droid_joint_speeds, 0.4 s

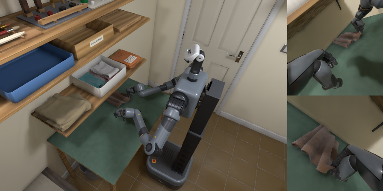R joints 22 22 -49 82 -7 -63 71, 600 -112 50, 5 -2 -100, 97 -22 6, 1, tips 16 31 123, 24 49 124, 6 49 125, -13 48 121. L joints -2 56 -33 124 24 -49 31, 483 212 136, 5 -3 -100, -93 37 -5, 45, tips 17 -16 123, 26 -78 124, 6 -78 124, -15 -78 121. Torso joints 747. Base. Camera -58 998 1365, 29 -64 -71, -88 -47 7

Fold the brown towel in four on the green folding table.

[-0.16, 0.18, 0.11, 0.26, 0.03, -0.04, -0.05, 1.00, 0.000, 0.000, 0.000, 0.000, 0.000, 0.000, 0.000, 0.000, 0.000, 0.000, 0.000, 0.000, 0.00, 0.00, 0.00, 0.00, 0.00, 0.00, 0.00, 0.53, 0.000, 0.000, 0.000, 0.000, 0.000, 0.000, 0.000, 0.000, 0.000, 0.000, 0.000, 0.000, 0.000, 0.000, 0.000, 0.000]
